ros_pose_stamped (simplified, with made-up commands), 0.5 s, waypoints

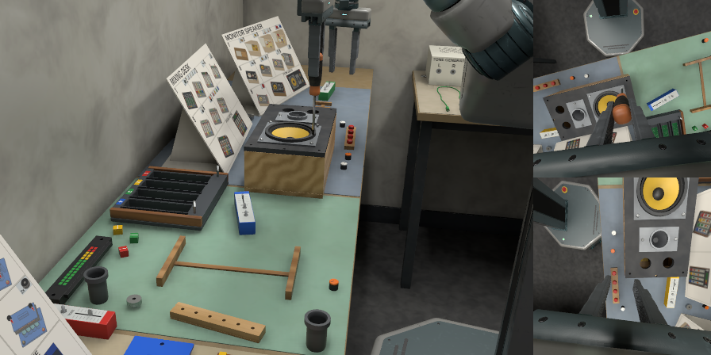R 464 -250 1031, 0 0 -100, 100 0 0, 46. L 463 35 1097, 0 0 -100, -7 100 0, 29. Base. Camera 97 1354 1451, 31 -85 -42, -94 -35 1
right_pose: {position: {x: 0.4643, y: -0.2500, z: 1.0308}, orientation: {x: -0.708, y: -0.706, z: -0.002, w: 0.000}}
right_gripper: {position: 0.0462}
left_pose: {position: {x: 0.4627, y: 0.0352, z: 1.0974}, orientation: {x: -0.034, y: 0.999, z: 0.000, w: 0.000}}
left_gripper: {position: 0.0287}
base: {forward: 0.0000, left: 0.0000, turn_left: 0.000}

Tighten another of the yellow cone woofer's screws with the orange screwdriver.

right_pose: {position: {x: 0.4641, y: -0.2499, z: 1.0308}, orientation: {x: -0.708, y: -0.706, z: -0.002, w: 0.001}}
left_pose: {position: {x: 0.4629, y: 0.0353, z: 1.0979}, orientation: {x: -0.585, y: 0.811, z: 0.001, w: 0.000}}
left_gripper: {position: 0.0000}
base: {forward: -0.0001, left: 0.0001, turn_left: 0.000}
